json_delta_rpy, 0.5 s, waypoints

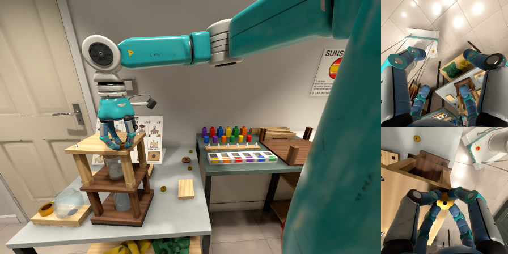R 485 -194 320, 0 0 -100, -21 98 0, 20, tips 0 -15 122, 16 0 123, 0 18 123, -17 0 122. L 307 320 527, 0 0 -100, 63 77 0, 77, tips 0 45 123, 45 0 123, 0 -46 123, -46 0 123. Base. Head -50 20. Camera 136 -71 484, 60 -72 -34, -77 -64 0

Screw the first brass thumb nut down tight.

{"right": {"position": {"x": 0.0, "y": -0.1, "z": 0.4}, "grip": 0.26, "thumb": {"thumb_x": 0.0, "thumb_y": -8.5, "thumb_z": 0.3}, "index": {"index_x": 8.5, "index_y": 0.0, "index_z": 0.3}, "middle": {"middle_x": 0.0, "middle_y": 7.6, "middle_z": 0.4}, "ring": {"ring_x": -7.5, "ring_y": 0.0, "ring_z": 0.4}}, "left": {"position": {"x": -0.1, "y": 0.1, "z": 0.0}, "grip": 0.62, "thumb": {"thumb_x": 0.0, "thumb_y": -0.1, "thumb_z": 0.0}, "index": {"index_x": 0.2, "index_y": 0.0, "index_z": -0.1}, "middle": {"middle_x": 0.0, "middle_y": -0.6, "middle_z": -0.1}, "ring": {"ring_x": 0.1, "ring_y": 0.0, "ring_z": 0.1}}, "base": {"forward": -0.1, "left": 0.0, "turn_left": 0.0}}
